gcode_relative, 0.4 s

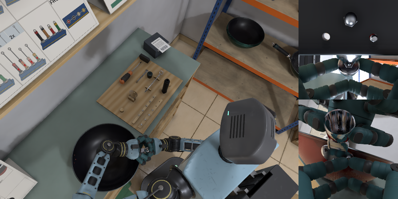R 303 167 61, 37 87 31, 83 -47 32, 0, tips 19 -7 109, 19 8 109, -19 6 110, -19 -7 113. L 247 117 116, -44 -81 -39, 88 -48 0, 20, tips 19 18 108, 19 -18 108, -19 -4 107, -19 5 107. Base. Camera 105 348 1090, 32 -34 -88, -60 -80 9

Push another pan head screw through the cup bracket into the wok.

T2 G91 G1 X0.0 Y0.0 Z0.0 A0.0 B0.0 C0.0 S22.2
T2 M100 (thumb) 0.0 14.0 7.9
T2 M100 (index) 0.0 -20.5 14.4
T2 M100 (middle) 0.0 -16.9 13.2
T2 M100 (ring) 0.0 16.7 14.3
